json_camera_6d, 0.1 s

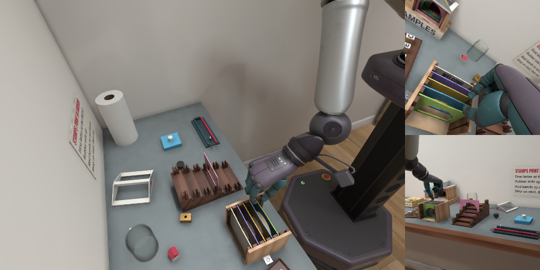R 146 162 542, -7 76 64, -96 11 -24, 5, tips 15 33 124, 15 61 126, 7 44 74, -10 41 66, -21 39 59. Base. Camera 628, -7 -73 -68
{"arm": {"position": [0.146, 0.162, 0.542], "rotation": [0.251, 0.640, -0.726, -0.965, 0.108, -0.239], "gripper": 0.005, "thumb": [0.015, 0.033, 0.124], "index": [0.015, 0.061, 0.126], "middle": [0.007, 0.044, 0.074], "ring": [-0.010, 0.041, 0.066], "little": [-0.021, 0.039, 0.059]}, "base": [0.000, 0.000, 0.000]}

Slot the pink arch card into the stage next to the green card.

{"arm": {"position": [0.103, 0.123, 0.568], "rotation": [0.277, 0.636, -0.721, -0.959, 0.140, -0.245], "gripper": 0.005, "thumb": [0.015, 0.033, 0.124], "index": [0.015, 0.061, 0.126], "middle": [0.007, 0.044, 0.074], "ring": [-0.010, 0.041, 0.065], "little": [-0.021, 0.039, 0.060]}, "base": [0.000, 0.000, 0.000]}
